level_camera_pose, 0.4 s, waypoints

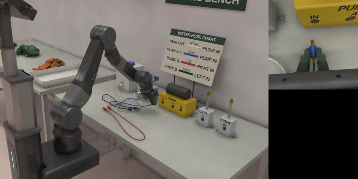R 148 714 1609, 36 86 35, 69 1 -72, 14. Base. Camera 774, 1 36 93, 100 -3 0
R537678652536586535569501428014 B500500500

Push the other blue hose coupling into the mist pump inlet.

R545680656537586535569500427000
